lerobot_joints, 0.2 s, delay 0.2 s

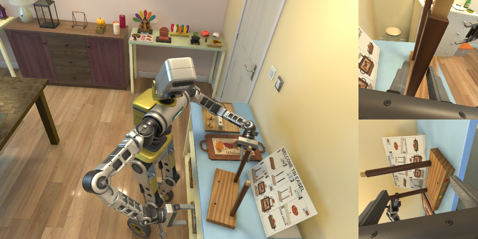R joints 82 94 -136 112 47 36 -85, 367 -318 159, 75 62 -23, -10 -24 -97, 110. L joints 36 39 -33 92 -76 60 -58, 506 96 238, 22 -90 -37, -97 -23 0, 31. Torso joints 469. Base. Camera 498 -866 1233, -30 69 -66, 88 47 10
{"right_j1.pos": 82.4, "right_j2.pos": 94.2, "right_j3.pos": -135.7, "right_j4.pos": 111.7, "right_j5.pos": 47.2, "right_j6.pos": 36.0, "right_j7.pos": -85.3, "right_grip.pos": 100, "left_j1.pos": 35.7, "left_j2.pos": 38.8, "left_j3.pos": -32.8, "left_j4.pos": 92.3, "left_j5.pos": -75.9, "left_j6.pos": 59.9, "left_j7.pos": -57.7, "left_grip.pos": 28, "t1.pos": 469.5, "forward.pos": 0.0, "left.pos": 0.0, "turn_left.pos": 0.0}

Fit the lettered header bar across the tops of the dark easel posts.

{"right_j1.pos": 82.4, "right_j2.pos": 94.2, "right_j3.pos": -135.8, "right_j4.pos": 111.7, "right_j5.pos": 47.2, "right_j6.pos": 36.0, "right_j7.pos": -85.4, "right_grip.pos": 100, "left_j1.pos": 34.8, "left_j2.pos": 41.0, "left_j3.pos": -31.2, "left_j4.pos": 93.0, "left_j5.pos": -73.9, "left_j6.pos": 61.2, "left_j7.pos": -58.7, "left_grip.pos": 28, "t1.pos": 469.4, "forward.pos": -0.1, "left.pos": 0.0, "turn_left.pos": 0.0}
